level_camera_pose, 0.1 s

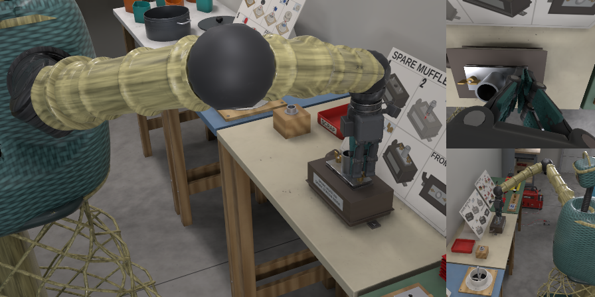R 256 696 1063, 0 100 0, 11 0 -99, 3. Base. Camera 812, -4 50 86, 100 7 0
R564674516500600500511500401003 B500500500

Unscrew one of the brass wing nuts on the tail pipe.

R564674516500600500536500407014
